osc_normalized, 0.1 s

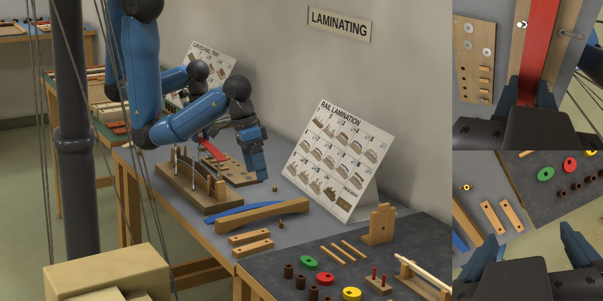R 338 -434 252, 21 -17 -96, -2 -98 17, 94. L 286 52 178, 3 -2 -100, -97 -25 -2, 29. Base. Camera -126 -1985 935, 22 91 -36, 97 -24 1

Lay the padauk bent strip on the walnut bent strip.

[0.000, 0.000, 0.000, 0.000, 0.000, 0.000, -1.00, -0.027, -0.021, -0.055, 0.013, 0.013, 0.001, 1.00, 0.000, 0.000, 0.000]
